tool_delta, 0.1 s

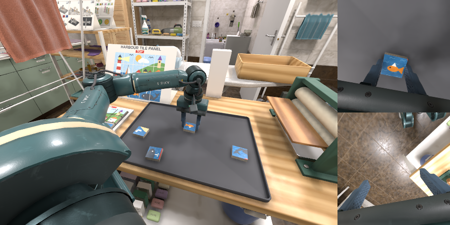R 486 98 -110, 0 100 0, -66 0 75, 110. L 90 373 461, 1 100 0, -94 1 35, 47. Base. Head 49 34. Camera 1196, 0 56 83, 100 0 0

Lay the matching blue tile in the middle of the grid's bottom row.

L501502491500500498488
